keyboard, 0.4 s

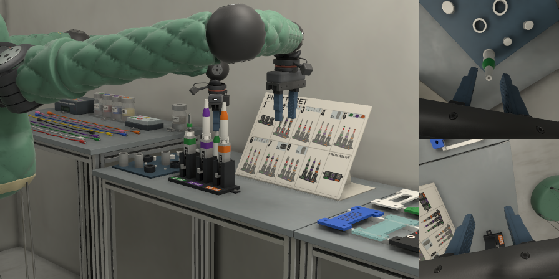R 203 317 1836, 0 100 0, -71 0 -70, 46. L 27 466 2465, 0 100 0, 13 0 99, 36. Camera 591, 0 20 98, 100 0 0

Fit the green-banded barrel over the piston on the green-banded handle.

L> f55
